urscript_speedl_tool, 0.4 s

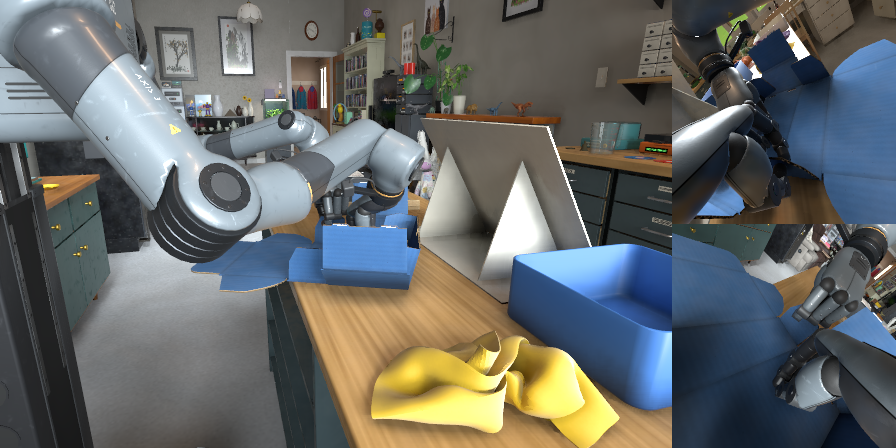R 49 278 775, 1 100 1, -36 0 93, 0, tips 16 45 122, 24 53 124, 6 50 124, -13 52 121. L -20 255 875, 4 100 -8, -45 9 89, 0, tips 13 -36 107, 24 -49 108, 6 -45 63, -14 -43 57. Base. Camera 1096, 0 27 96, 100 1 0

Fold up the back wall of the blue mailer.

speedl(in_tool([0.001, 0.000, -0.053, 0.00, 0.00, 0.00]), a=5) # right
rq_move(170) # right
set_thumb([-0.011, -0.138, 0.043]) # right
set_index([0.007, 0.084, 0.022]) # right
set_middle([0.000, 0.077, 0.013]) # right
set_ring([-0.007, 0.056, 0.001]) # right
speedl(in_tool([0.012, 0.008, -0.016, 0.00, 0.00, 0.00]), a=5) # left
rq_move(254) # left
set_thumb([0.000, 0.000, 0.000]) # left
set_index([0.000, 0.000, 0.000]) # left
set_middle([0.000, 0.000, 0.000]) # left
set_ring([0.000, 0.000, 0.000]) # left
set_base([0.000, 0.000, -0.003])
